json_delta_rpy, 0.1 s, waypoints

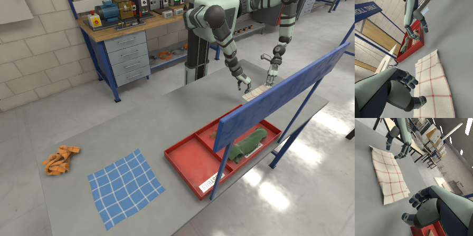R 447 -90 89, 5 2 -100, 88 47 6, 26, tips 13 20 104, 18 59 105, 4 58 106, -10 59 102. L 474 118 74, 3 -4 -100, -59 81 -5, 30, tips 13 -18 104, 18 -61 105, 4 -61 105, -10 -61 102. Base. Camera 963 -925 770, -58 39 -72, 56 83 -1

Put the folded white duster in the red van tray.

{"right": {"position": {"x": -0.4, "y": -10.6, "z": 2.3}, "rotation": {"roll": -0.4, "pitch": 0.6, "yaw": 4.4}, "thumb": {"thumb_x": 0.2, "thumb_y": -1.5, "thumb_z": 0.2}, "index": {"index_x": 0.0, "index_y": 0.5, "index_z": -0.4}, "middle": {"middle_x": -0.7, "middle_y": 0.9, "middle_z": -0.8}, "ring": {"ring_x": 0.0, "ring_y": 0.1, "ring_z": 0.0}}, "left": {"position": {"x": 4.0, "y": -7.6, "z": -2.4}, "rotation": {"roll": 0.4, "pitch": 0.4, "yaw": -8.1}, "thumb": {"thumb_x": 0.1, "thumb_y": 0.2, "thumb_z": 0.0}, "index": {"index_x": 0.0, "index_y": -0.1, "index_z": 0.0}, "middle": {"middle_x": 0.0, "middle_y": -0.1, "middle_z": 0.0}, "ring": {"ring_x": 0.0, "ring_y": -0.1, "ring_z": 0.0}}, "base": {"forward": 0.0, "left": 0.8, "turn_left": 0.0}}
